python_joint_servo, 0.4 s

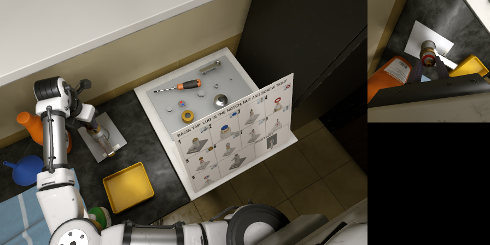R joints -68 100 90 83 -101 -91 25, 761 253 142, 0 -2 -100, -64 -77 2, 33. Torso joints 665. Base. Camera 339 104 871, 34 -17 -92, -48 -88 -1
arm.servo_j([-1.190, 1.751, 1.568, 1.443, -1.771, -1.592, 0.432])
arm.gripper.move(0.033)
torso.move(0.665)
base.move(0.000, 0.000, 0.000)

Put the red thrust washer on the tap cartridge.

arm.servo_j([-1.187, 1.743, 1.572, 1.444, -1.762, -1.591, 0.429])
arm.gripper.move(0.000)
